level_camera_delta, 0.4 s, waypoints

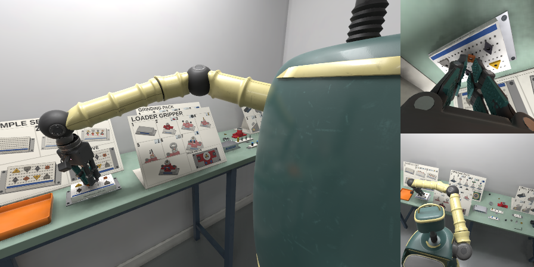R -411 333 591, 6 95 32, -98 0 18, 12. Base. Camera 1276, -1 28 96, 100 2 0

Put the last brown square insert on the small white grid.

R498507499500500500497 B500500500
